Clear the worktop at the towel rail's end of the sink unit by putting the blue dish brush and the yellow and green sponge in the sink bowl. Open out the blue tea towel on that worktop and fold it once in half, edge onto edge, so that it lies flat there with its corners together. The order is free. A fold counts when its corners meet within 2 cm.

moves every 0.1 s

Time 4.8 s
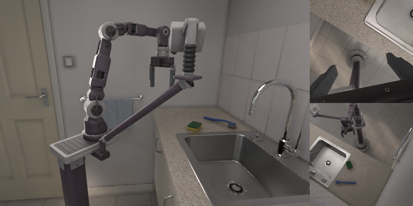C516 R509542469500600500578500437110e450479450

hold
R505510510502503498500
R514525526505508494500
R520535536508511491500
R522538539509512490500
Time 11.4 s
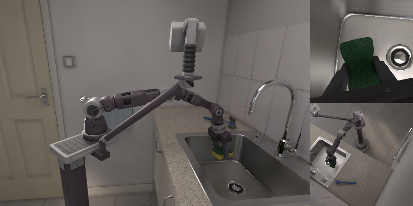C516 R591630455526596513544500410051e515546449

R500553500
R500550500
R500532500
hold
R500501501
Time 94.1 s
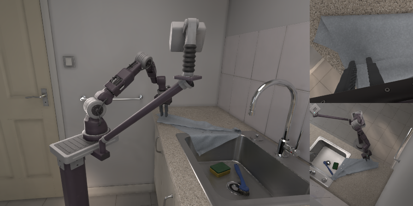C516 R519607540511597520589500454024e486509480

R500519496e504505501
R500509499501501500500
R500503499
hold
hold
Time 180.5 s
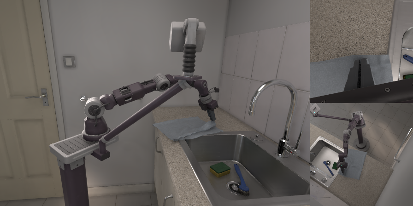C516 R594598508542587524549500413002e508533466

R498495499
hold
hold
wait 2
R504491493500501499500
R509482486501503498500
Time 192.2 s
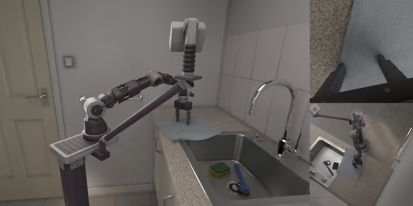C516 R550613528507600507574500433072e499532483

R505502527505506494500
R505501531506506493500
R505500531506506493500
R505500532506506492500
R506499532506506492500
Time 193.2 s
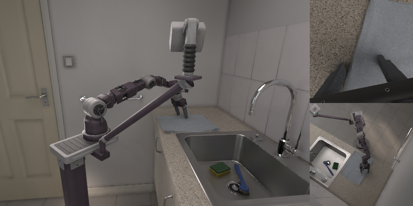C516 R554611557531593522558500419072e490539498

hold
hold
hold
R499493491
R498488480
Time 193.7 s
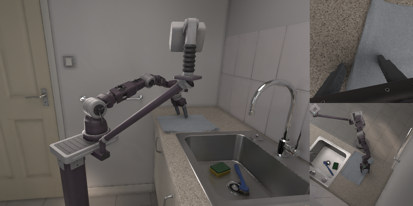C516 R554609556532592522558500418072e490537497

R495491470
R492500467
R493508475
R496512487
R498509496
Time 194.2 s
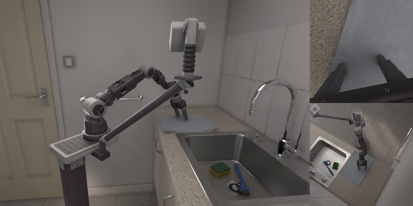C516 R552611544532592523558500418072e489523490

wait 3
R500501500
R500502500
R500502500
R500503500
R501503503
R501502509
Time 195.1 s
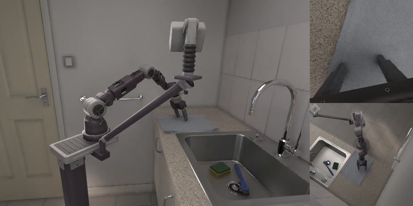C516 R552612544532592522558500418072e489523490

R502502514
R502502516
R502502516
R502503516
R502502512
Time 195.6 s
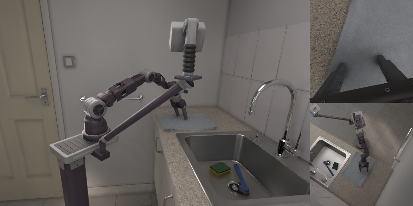C516 R552612552532592522558500418072e490530494

R501502507
hold
hold
hold
R502487499
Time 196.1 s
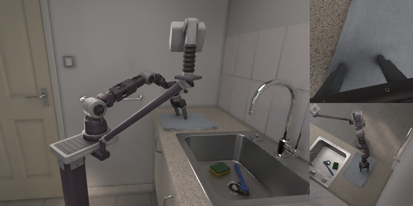C516 R553612553532592522558500418072e490532495

R506474496501501499490
R519474485501504497486
R532485474502507495472
R542492466503509493500
R546494464503510492460
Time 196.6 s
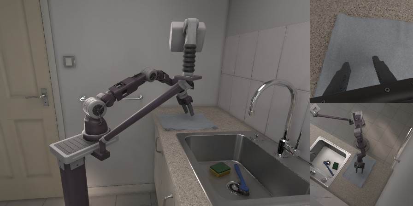C516 R567602542541589522549499413040e492527490

R548495462503510492479
R546496463503510492487
R544499463502509493500
R542503466502507494495
R539512468501505496500
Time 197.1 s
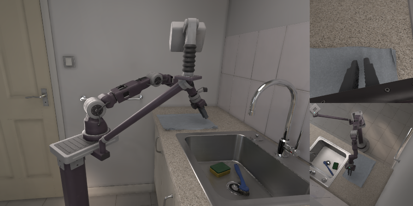C516 R590602525553582519536499407014e499532483

R533518473
R520514483
hold
hold
hold
R503506499500500499500
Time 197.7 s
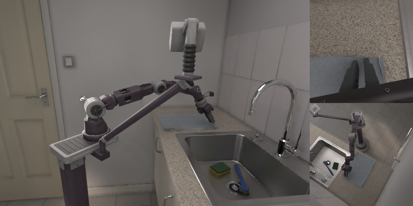C516 R597607519554582518534498406014e505542480

R505512497501500498500
R504514497
R502510499
R501506500
R500503500
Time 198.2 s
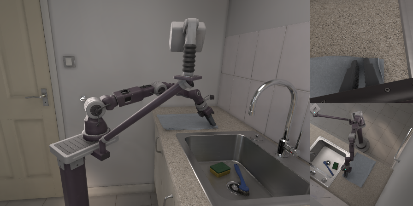C516 R599611518556581519534499406014e505544480

hold
hold
hold
hold
R499502500500500501507
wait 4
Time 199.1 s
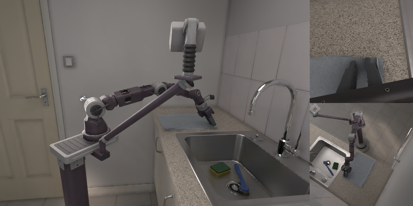C516 R599611518556581519534499406020e505544479

hold
R500503500500500500506
R500502499
R500502497500500500507
R501502496
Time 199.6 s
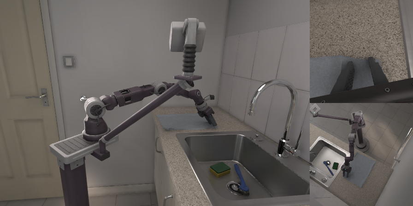C516 R599611518556581520534499406033e505544479

R501502495499500501507
R501502495
R501502495500500500506
R501502496500500500500
R501502496
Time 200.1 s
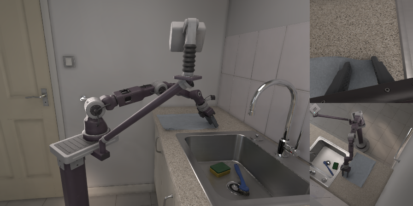C516 R600611516556581520535499406046e506543478

R501502496
R501502496
R500502497
hold
hold
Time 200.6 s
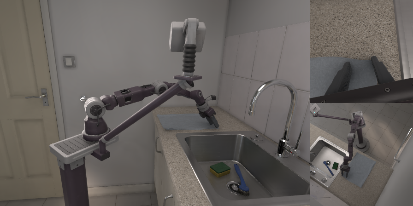C516 R600611514556581520535499406046e506543477

hold
R499498499
R499492499
R498483499
R497476499
R496472499
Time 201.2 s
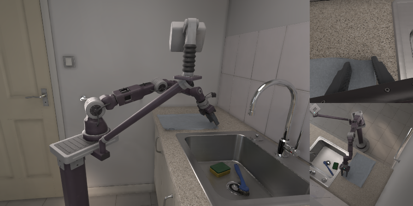C516 R599605514556581519535499406046e505539476

R495474498
R497484499
R499493499
R500499500
hold
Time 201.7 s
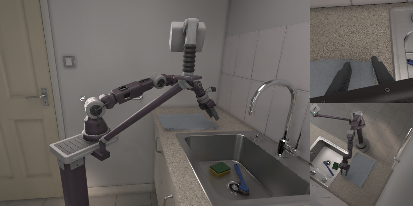C516 R598598514556581519535499406046e504534476

hold
R484485499499498504505
R469470498497497509511
R461463497496496511500
R458465496496496512507
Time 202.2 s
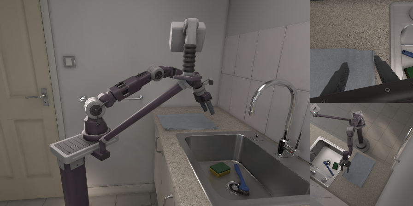C516 R586587512546587518539499408063e501523473

R455468495496496512500
R451472496496496512506
R447478495495495511500
R443482494495495511507
R442485493494494512500
